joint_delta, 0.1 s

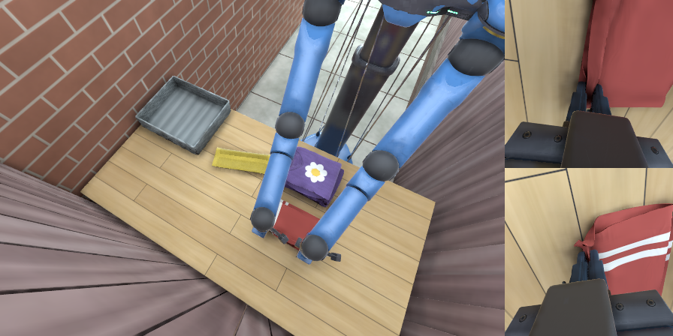R joints -12 49 36 1 -90 102, 658 -91 23, -9 0 -100, -100 0 9, 6. L joints -12 49 35 1 -89 -78, 656 85 21, -9 0 -100, -100 0 9, 12. Torso joints 658. Base. Camera 821 -20 977, -35 -23 -91, -50 87 -3

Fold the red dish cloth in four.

R498452616497446503499 L498453619497442503495 B500500500
